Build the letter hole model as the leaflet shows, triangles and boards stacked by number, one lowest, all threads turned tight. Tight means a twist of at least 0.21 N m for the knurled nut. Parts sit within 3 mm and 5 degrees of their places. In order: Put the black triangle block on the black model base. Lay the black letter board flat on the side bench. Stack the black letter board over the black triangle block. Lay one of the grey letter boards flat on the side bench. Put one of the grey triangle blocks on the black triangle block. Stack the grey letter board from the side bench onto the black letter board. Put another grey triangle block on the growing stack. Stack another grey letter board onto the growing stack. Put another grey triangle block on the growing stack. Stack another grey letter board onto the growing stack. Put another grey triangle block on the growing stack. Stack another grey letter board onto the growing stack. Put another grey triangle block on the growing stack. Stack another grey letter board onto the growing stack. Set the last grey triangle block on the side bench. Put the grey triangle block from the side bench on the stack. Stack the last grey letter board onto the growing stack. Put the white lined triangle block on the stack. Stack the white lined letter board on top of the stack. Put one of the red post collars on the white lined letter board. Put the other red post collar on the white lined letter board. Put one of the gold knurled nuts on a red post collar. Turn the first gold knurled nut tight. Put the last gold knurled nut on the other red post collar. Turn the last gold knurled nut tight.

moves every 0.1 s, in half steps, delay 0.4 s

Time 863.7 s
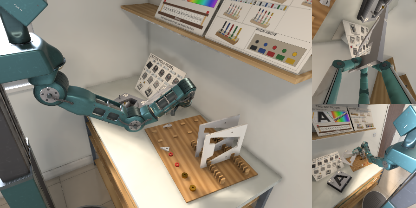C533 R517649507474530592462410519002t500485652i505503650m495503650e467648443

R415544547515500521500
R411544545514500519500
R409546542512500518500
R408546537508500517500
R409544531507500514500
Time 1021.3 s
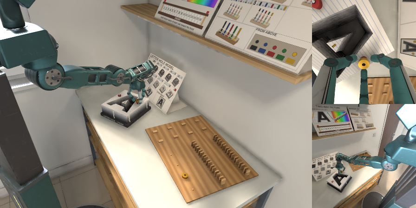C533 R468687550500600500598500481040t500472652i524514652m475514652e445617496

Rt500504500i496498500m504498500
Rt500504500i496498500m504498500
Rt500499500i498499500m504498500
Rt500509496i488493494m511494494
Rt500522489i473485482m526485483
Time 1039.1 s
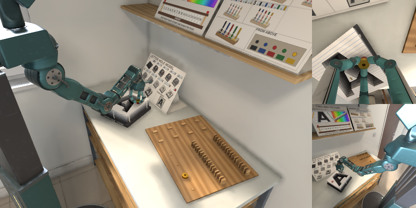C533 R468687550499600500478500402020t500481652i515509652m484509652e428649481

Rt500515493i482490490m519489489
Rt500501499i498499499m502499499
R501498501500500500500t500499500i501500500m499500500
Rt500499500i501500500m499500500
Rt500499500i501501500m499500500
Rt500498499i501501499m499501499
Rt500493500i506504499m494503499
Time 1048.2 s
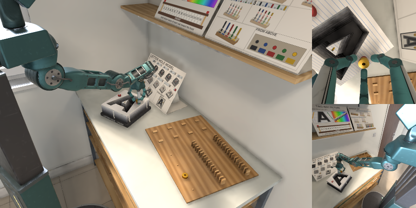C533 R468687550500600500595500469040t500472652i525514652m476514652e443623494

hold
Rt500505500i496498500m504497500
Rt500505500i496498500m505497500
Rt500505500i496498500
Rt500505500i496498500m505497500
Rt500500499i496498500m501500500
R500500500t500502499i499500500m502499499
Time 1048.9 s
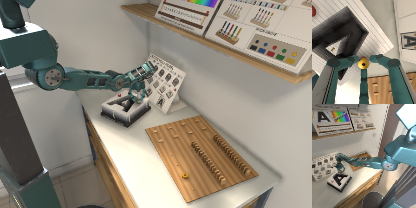C533 R468687550500600500595500469031t500477652i521512652m480512653e443623494

Rt500514494i486492492m516491491
Rt500526486i472484480m530483479
Rt500530482i466480473m535479472
Rt500525486i472484480m530483479
R500498500500514500500t500524487i472484481
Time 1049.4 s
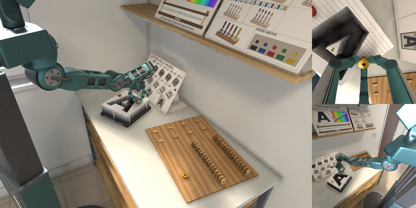C533 R468687550500600500595500469025t500479653i518510653m482510653e443623494

R500498500500542500500
R501498499500568500500
R501498499500584500500
R500498500500594500500
R500498500500596500500t500527484i469482477m533481475
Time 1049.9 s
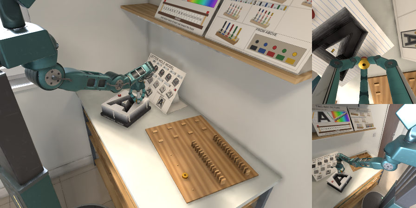C533 R468687550500600500592500461021t500481652i516509651m484509652e443625493

R500498500501596499500t500526485i471483479m531482477
R500498500500596497500t500529483i468481475m534480473
R500498500500592500500t500531481i465480471m537478469
R500498500500584500500t500533479i463479469m539477467
R500498500500562500500t500531480i465480471m537478469
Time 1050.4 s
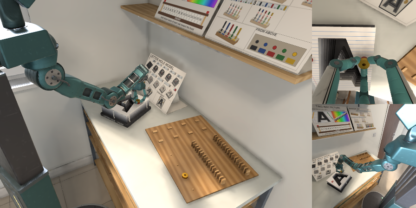C533 R468687550499600500535500406021t500482652i516509651m484509652e435642484

R500498500501530499500t500525486i470483479m531482477
Rt500523487i473484481m529483479
hold
Rt500524487
Rt500514494i484491491m517490491
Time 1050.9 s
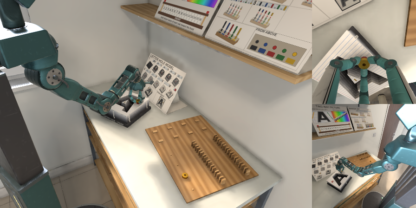C533 R468687550500600500466500406020t500482652i516509651m484509652e427649481

Rt500501499i498499499m502499499
Rt500499500i501500500m499500500
Rt500499500i501501500m499500500
Rt500499500i501501500m499500500
Rt500498499i501501499m499501499
Rt500493499i506503500m494503499
Rt500493500m494504499
Rm495503500
Rm498501501
R500500500499488501500
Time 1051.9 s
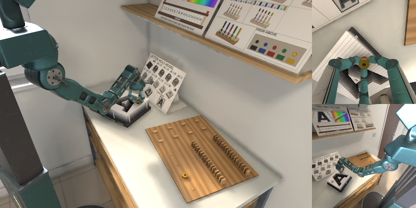C533 R468687550500600501465501406027t500479652i519511652m481511653e426649481

R500500500499460501500
R501500499500432500500
R500500497500414500500
R500498500500406500500
R501500501500404500500
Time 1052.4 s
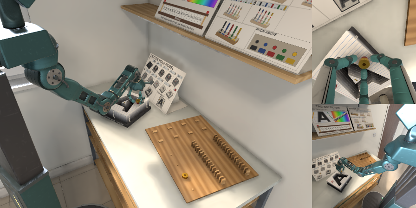C533 R468687550500600500472500404040t500472652i524514652m475514653e428648482

R501500501500404500500
R501500501500404500500
R500498500501408501500
R500498500501418501500
R501500499500438500500
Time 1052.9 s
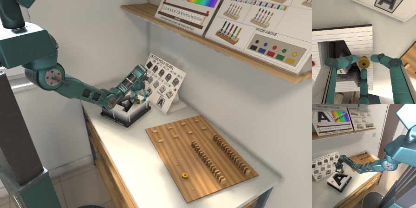C533 R468687550500600500543500410040t500472652i524514652m475514653e435642484

R500500500500468500500
hold
hold
Rt500502500i499499500m502499499
Rt500504500i497498500m505497499
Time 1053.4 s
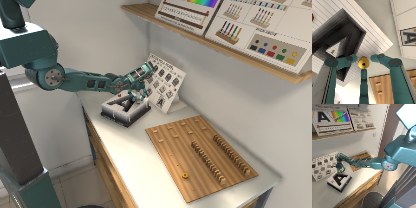C533 R468687550500600500594500466040t500472652i524514652m475514653e443625493

Rt500504500m505497500
Rt500504500i497498500
Rt500504500i497498500m504498500
Rt500504500i497498500m504498500
Rt500504500i497498500m504497500
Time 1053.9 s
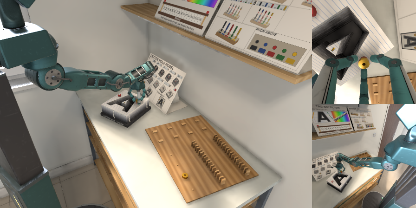C533 R468687550500600500595500469035t500475652i523513652m478513652e443623494

Rt500499500i496498500m501500500
Rt500499500
Rt500506498i495497498m507496497
Rt500519492i480488488m523487487
Rt500526486i471483479m531482478
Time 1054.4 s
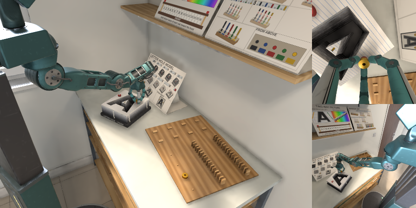C533 R468687550500600500595500469026t500479653i518511652m482510653e443623494

R500500500500504500500t500524487
R501500501500528500500
R500498500500556500500
R500498500500578500500t500524486i471483479m531482477
R500500500500590500500
R500498500501596499500t500523487i473485481m530483479
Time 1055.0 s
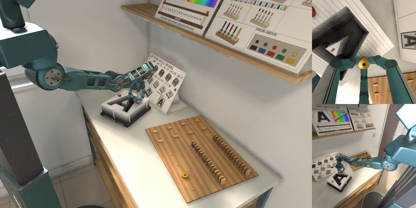C533 R468687550500600500594500466021t500481652i516509651m484509652e443624494

R500498500501596499500t500526485i470483477m533481475
R500498500500596500500t500529482i466481473m536480470
R500498500500596500500t500531480i463479469m539478466
R500498500500588500500m539478466
R500498500501574499500m539478466
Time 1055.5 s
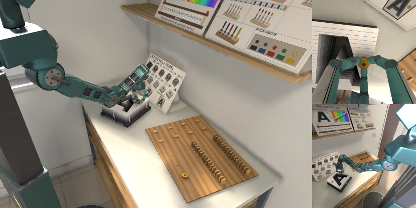C533 R468687550500600500543500410021t500481652i516509651m484509652e436641485

R500498500501546499500t500530481i465480471m538479468
Rt500524486i471484479m532482476
Rt500522488i473485482m530484479
Rm530484479
Rt500518490i477488486m525487484
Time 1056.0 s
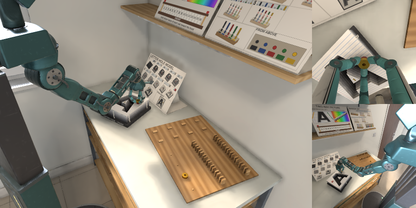C533 R468687550500600501466501406020t500482651i516509651m484509652e426650481

Rt500507497i491495496m510495495
Rt500499500i500500499m500500501
Rt500499500i501500500m499500500
Rt500499500i501501500m499501500
Rt500498500i501501500m499501499
Rt500495500i504502500m496503499
R500500500t500494500i506503500m493504499
Rm495503500
Rt500497500
hold
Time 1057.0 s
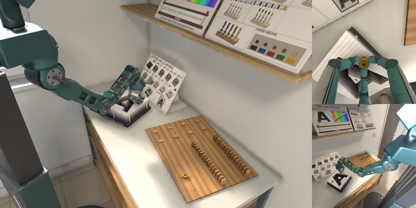C533 R468687550500600501465501406027t500479652i519511652m481511653e426649481

hold
R500502500499498501500
R500502500499474501500
R500502500500444500500
R501502499500422500500
R501500499500410500500
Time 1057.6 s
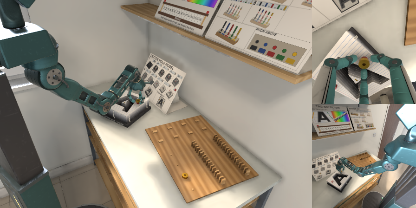C533 R468687550500600501465501406040t500472652i524514652m476514652e427649482

R503498500500406500500
R501498501500404500500
R501500501501404501500
R499500501501404501500
R500498500500412500500
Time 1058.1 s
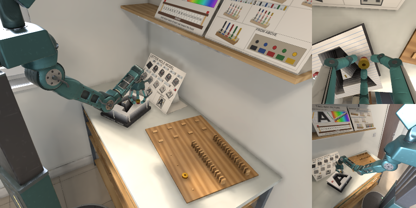C533 R468688550500600500517500402040t500472652i524514652m476514652e432646482

R501498501500424500500
R500500500500454500500
hold
R499502499500498500500
hold
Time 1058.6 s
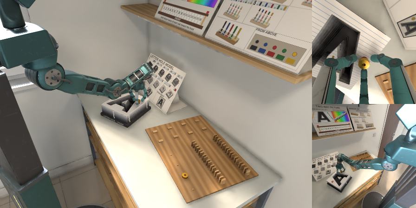C533 R468687550500600500587500450040t500472652i524514652m476514652e441630491

Rt500501500i499499500m501499500
Rt500504500i497498500m504498500
hold
Rt500504500i497498500m504498500
Rt500504500i497498500m504498500
Rt500504500i497498500m504498500
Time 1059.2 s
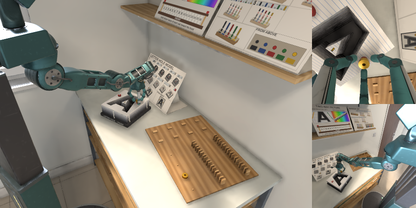C533 R468687550500600500595500469040t500472652i524514652m476514652e443623494

Rt500504500i497498500m504498500
Rt500504500i497498500m504498500
Rt500499500i496498500m499500500
Rt500504498i495497498m506497497
Rt500518492i480488488m522487487
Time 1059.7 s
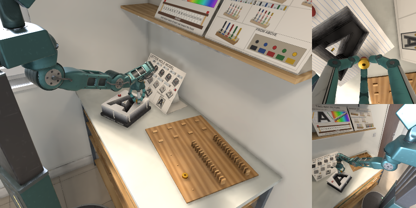C533 R468687550500600500595500469028t500478652i520511652m481511652e443623494

R500500500t500526486i471483479m531482478
R500498500500504500500t500524487i472484480m530483479
R501498501500526500500i473484481
R501498501500556500500m529483480
R500498500501578499500
R500498500501590499500
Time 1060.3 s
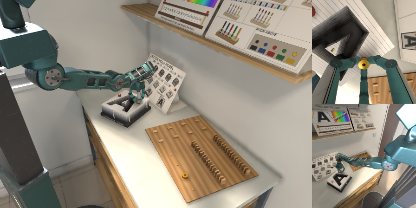C533 R468688550500600500595500469021t500481652i516509651m484509652e443623494

R500498500500596500500
R500498500500596500500t500525486i471483479m530482478
R500498500500596500500t500527483i468482475m534480473
R500498500501596499500t500530481i465480471m537478469
R500498500501588499500t500531479i464479469m538478467
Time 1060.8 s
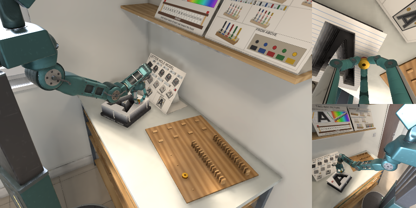C533 R468688550500600500559500419021t500481652i516509651m484509652e436641485

R500498500500574500500t500531480
R500496500500546500500t500529481i465480471m536479469
R500496500501518499500t500524487i471483479m531482478
Rt500522488i473484481m528483480
Rt500524487i471483479m530482478
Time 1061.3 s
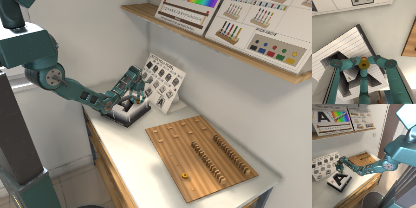C533 R468688550500600500485500401020t500482651i516509651m484509652e428648481

Rt500521489i475485483m527484482
Rt500508497i490494495m511493495
Rt500499500i501500500m500500501
Rm499500500
Rt500499499i501501499m499501499
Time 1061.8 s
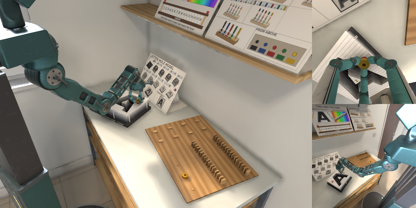C533 R468688550500600501465501406021t500481652i516509651m484509652e426650481

Rt500498499i501501499m499501498
Rt500495500i504502500m496502499
Rt500494501i506503501m494504500
Rt500495501
Rm497502501
R500502500499496501500t500498500
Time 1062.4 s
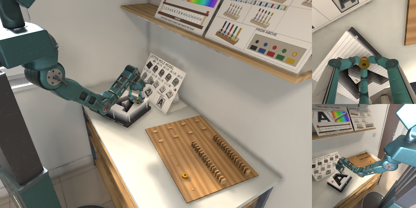C533 R468687550500600501465501406027t500478651i519511651m481511652e426649481

R500502500499474501500
R500500500500446500500
R501500499500422500500
R501500499500410500500
R501500499500404500500
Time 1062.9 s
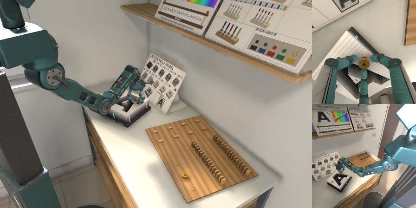C533 R468687550500600500468500405040t500472652i524514652m475514653e427649482

R500500500500404500500
R501498501500404500500
R501498501500404500500
R501500501501412501500
R501500501501426501500
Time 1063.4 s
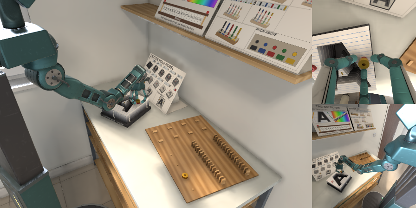C533 R468688550500600500543500410040t500472652i524514652m475514653e436641485

R500500500500454500500
hold
R499500499
hold
hold
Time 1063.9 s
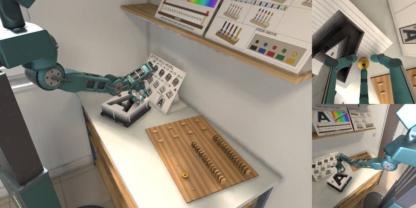C533 R468688550500600500592500462040t500472652i524514652m475514653e443626493

Rt500502500i498499500m503498499
Rt500504500i496498500m505497499
Rt500504500m505497500
Rt500504500i496498500m504498500
Rt500504500i496498500m504498500
Rt500504500i496498500m504498500
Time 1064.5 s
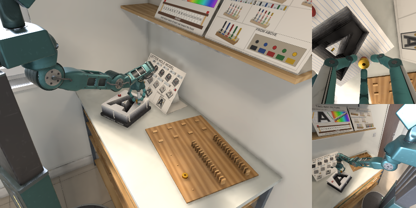C533 R468687550500600500595500469040t500472652i524514652m475514653e443623494

Rt500504500i496498500m504498500
Rt500499500i496498500m501500500
Rt500510495i487492493m514492493
Rt500523487i472484480m528484480
R500500500500502500500t500527485i468481475m533481475
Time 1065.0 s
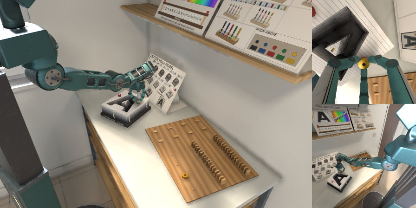C533 R468687550500600500595500468026t500478652i518511652m482511652e443623494

R500498500500526500500t500523488i472484480m528483480
R500498500500556500500
R500498500500578500500
R500498500500590500500
R500498500500596500500
R500498500501596499500t500524487i471483479m530483478
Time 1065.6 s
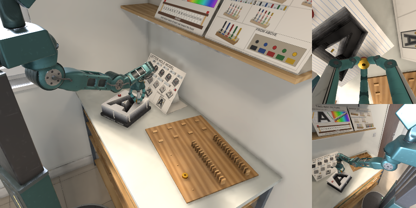C533 R468688550500600500592500461021t500481651i516509651m484509652e443626493

R500498500501596499500t500527484i468481474m533481474
R500498500500596500500t500529482i465480470m536479470
R500498500500588500500t500531481i463479468m537478468
R500498500501574499500
R500498500501548499500t500526485i468481475m533480474
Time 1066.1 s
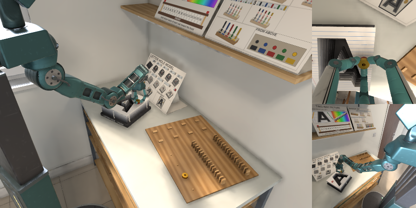C533 R468688550500600500535500406021t500481651i516509652m484509652e434643484

Rt500523487i471483479m530482478
Rt500521488i473484481m528483480
hold
Rt500518491i477487485m523486485
R501498501t500507497i491495495m510494495
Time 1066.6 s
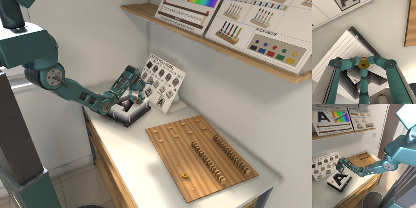C533 R468688550500600501466501406020t500481651i516509651m484509651e426650481

Rt500499500i500500501m500500501
Rt500499500i501500500m499500500
Rt500498500i501501500m499501500
Rt500498500i501501499m499501499
Rt500495500i505503499m496502499
Rt500495500i506503500m495503499
Rt500496501m495503500
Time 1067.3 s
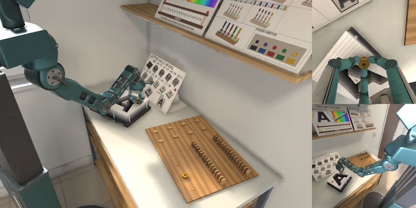C533 R468687550500600501465501406025t500479652i518510652m481511653e426649481

R499500499t500497501m497502501
R499500499500496500500
R499500499500474500500
R500500500499446501500
R501500501499422501500
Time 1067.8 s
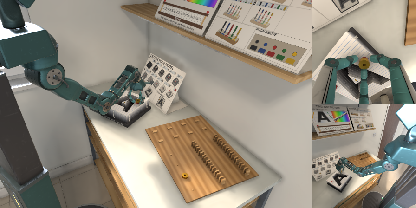C533 R468687550500600501465501406038t500473652i523513652m476514652e426649481

R500500500500410500500
R501500499500404500500
R501500499500402500500
R501500501501404501500
R501498501501406501500
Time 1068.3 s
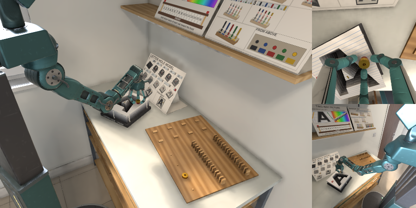C533 R468687550500600500517500401040t500472653i524514652m475514653e432646482

R501498501500412500500
R501500501500424500500
R500500500500454500500
hold
R499500499500498500500
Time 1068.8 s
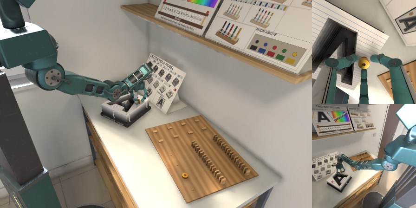C533 R468687550500600500583500444040t500472653i524514652m475514653e440634489

hold
Rt500502500i499499501m502499500
Rt500505500i497498501m505497500
Rt500505500i496498500
Rt500505500i495497500m505497500
Rt500505500i495497500m505497500
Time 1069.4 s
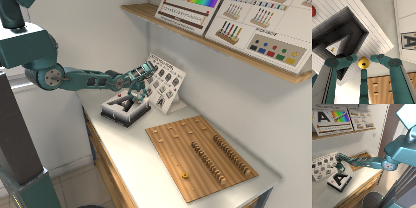C533 R468687550500600500595500469039t500472653i524514652m475514653e443623494

Rt500505500i495497500m505497500
Rt500501500i495497500m505497500
Rt500506498i493496497m507496497
Rt500519490i477487485m523487485
Rt500530481i465480471m535480471
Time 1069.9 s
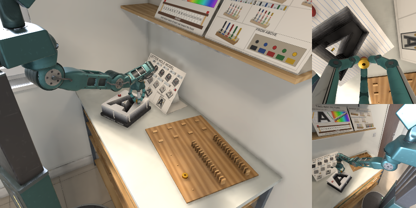C533 R468687550500600500595500469026t500479653i518510653m482511653e443623494

R500500500500504500500t500534477i461478465m539477465
R500500500500526500500t500533478i462478466m538478466
R500498500500556500500t500532479i462478467
R500498500500578500500
R500498500500590500500
R500498500500596500500
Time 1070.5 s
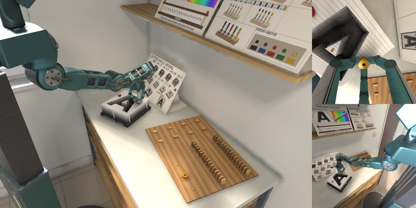C533 R468688550500600500595500468020t500482652i516509652m484509652e443624494

R500498500501596499500
R500498500501596499500
R500498500500596500500
R500498500500588500500
R500498500501574499500
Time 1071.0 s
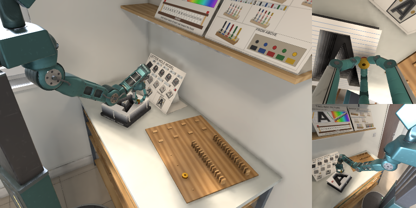C533 R468688550499600500543500410020t500482652i516509652m484509652e434643484

R500498500501546499500
hold
hold
R501498501500500500500
hold
